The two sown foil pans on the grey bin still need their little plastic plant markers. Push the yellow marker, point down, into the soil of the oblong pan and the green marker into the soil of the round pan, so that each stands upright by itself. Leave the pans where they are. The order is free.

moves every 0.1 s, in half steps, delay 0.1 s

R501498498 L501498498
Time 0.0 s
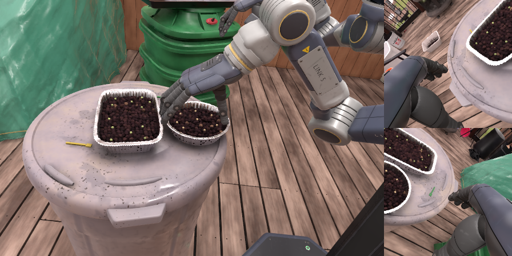C537 R545563459500600500400500505096t515488623i521606624m504606625r487607622l472604602e625561484 L510576357500600500600500495096t515512623i521394624m504394625r487393622l472396602e589577367

R501504498 L501504498
R503518497e500520500 L501518498e500518500
R504534499e500536500 L503534497e500536500
R502544499e500546500 L504546499e502546499
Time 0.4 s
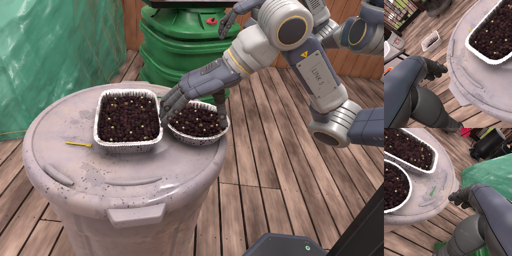C537 R546568459500600500400500505096t515488623i521606624m504606625r487607622l472604602e626566484 L510580357500600500600500495096t515512623i521394624m504394625r487393622l472396602e589581367

R501550498e501550498 L502550499e503550497
R501546498e501548498 L501548498e501546498
R503538497e500540500 L501538498e500540500
R503530497e497534503 L501532498e497534503
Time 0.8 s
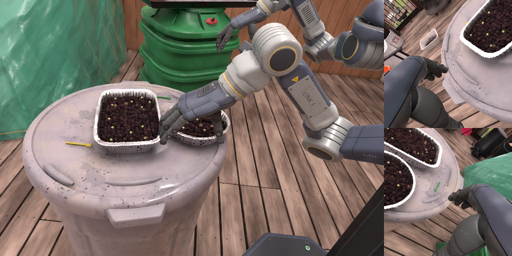C537 R545578459500600500400500505096t515488623i521606624m504606625r487607622l472604602e626576484 L510590357500600500600500495096t515512623i521394624m504394625r487393622l472396602e589591366

R501520498e495524504 L503520497e495526504
hold
L501498498
hold
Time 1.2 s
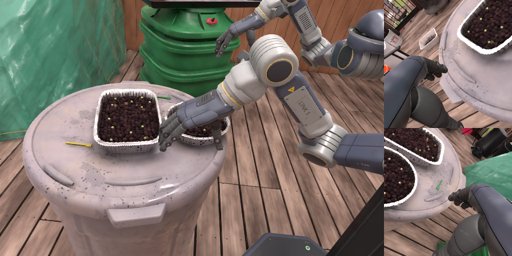C537 R545581459500600500400500505096t515488623i521606624m504606625r487607622l472604602e625579484 L510593357500600500600500495096t515512623i521394624m504394625r487393622l472396602e589594367

hold
hold
Rt504502501i500502499
Rt531521502i501510496m500507499r500502499
Rt555551491i503526485m500518496r499512496l498504498
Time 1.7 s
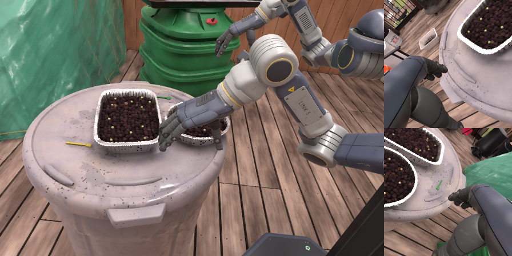C537 R545581459500600500400500505096t524492625i521607624m504608625r487607621l472604602e625579484 L510593357500600500600500495096t515512623i521394624m504394625r487393622l472396602e589594367

Rt554578471i505533477m500531489r497520491l494509493
Rt520588454i505528477m500537480r496532480l490515487
Rt490568460i503517483m501524485r496524482l490515485
Rt480538477i501508491m501512491
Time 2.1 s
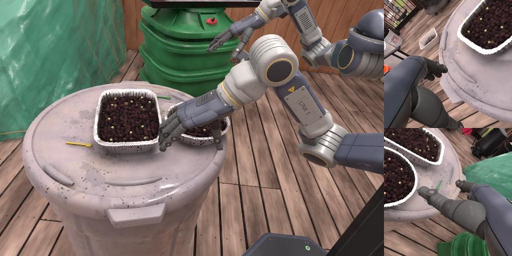C537 R545581459500600500400500505041t573588583i526639602m504648608r484639604l463616593e625579484 L510593357500600500600500495096t515512623i521394624m504394625r487393622l472396602e589594367

Rt485515491m500506494r499506493
Rt491506498
Rt495502500i498493507l500502497
Ri497490509
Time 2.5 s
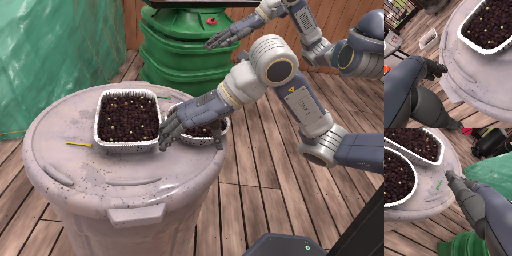C537 R545581459500600500400500505028t557603575i526639603m504653602r482644597l461620589e625579484 L510593357500600500600500495096t515512623i521394624m504394625r487393622l472396602e589594367

Ri497492508
Ri498491507
Ri499491506
Ri499493505
